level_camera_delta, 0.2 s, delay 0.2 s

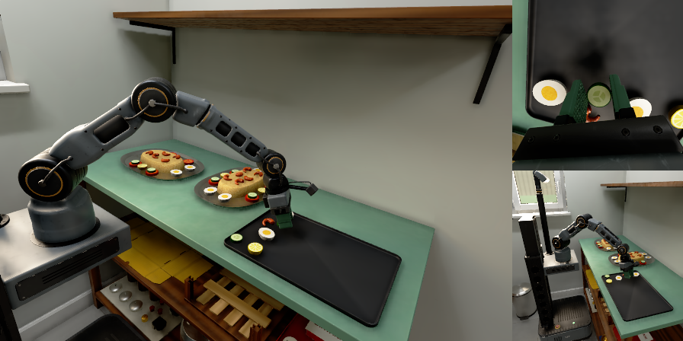R 127 450 732, 34 94 -6, -17 0 -99, 34. Base. Camera 495, 3 38 93, 100 -8 0

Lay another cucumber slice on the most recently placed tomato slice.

R447446564499488500499 B500500500
